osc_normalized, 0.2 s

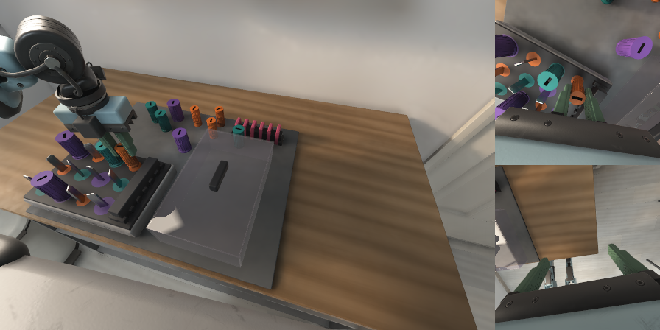R 411 -282 1083, 0 0 -100, 0 -100 0, 110. L 456 346 887, 0 -1 -100, 20 -98 1, 25. Base. Head 11 52. Camera 213 15 1222, 60 12 -79, 20 -98 0

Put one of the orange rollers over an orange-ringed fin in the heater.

[0.000, 0.000, 0.000, 0.000, 0.000, 0.000, -1.00, 0.001, -0.005, -0.047, 0.000, 0.000, 0.000, 1.00, 0.000, 0.000, 0.000, 0.000, 0.000]
